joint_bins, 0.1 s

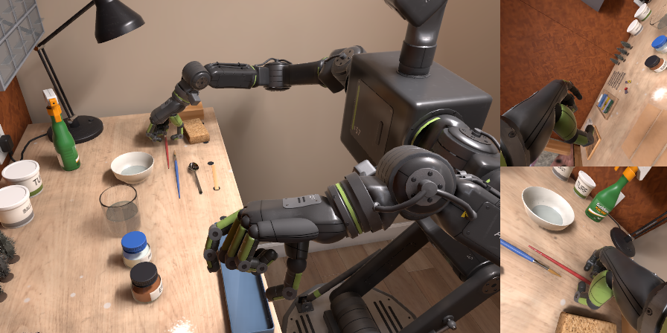R joints 45 59 -37 96 55 -70 25, 550 -363 14, 1 1 -100, 100 2 1, 13, tips 17 27 106, 18 66 107, 6 43 74, -10 40 66, -22 39 59. L joints 108 91 -77 117 77 -58 1, 466 416 273, 51 23 -83, -83 40 -39, 39, tips 15 -10 115, 15 -84 117, 6 -44 74, -10 -41 66, -21 -39 59. Torso joints 376. Camera 521 726 651, -17 -81 -57, -98 21 0

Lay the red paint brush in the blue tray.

126 128 128 128 127 130 128 34 128 128 128 128 128 128 128 128 128 128 128 128 128 128 128 128 128 128 128 128 128 128 106 128 128 128 128 128 128 128 128 128 128 128 128 128 128 128 128
